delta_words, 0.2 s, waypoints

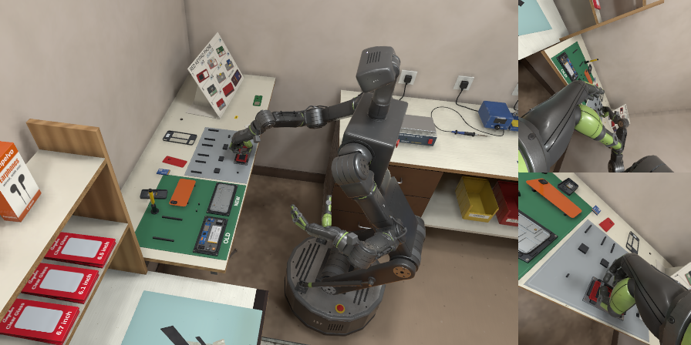R -59 1141 1281, -1 100 0, -98 0 18, 2, tips 17 34 107, 18 57 108, 7 45 65, -10 42 57, -22 42 52. L 186 927 808, -19 -28 94, 94 -32 10, 96, tips 15 12 123, 21 -106 124, 4 -106 125, -13 -107 122, -28 -104 102. Base. Camera 1193, 1 70 71, 100 -2 0

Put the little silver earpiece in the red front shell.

R away 7 tipaway 0 close 2t500504498i501497498m500500500r500500500l500500500 L right 0t500500500i500500500m500500500
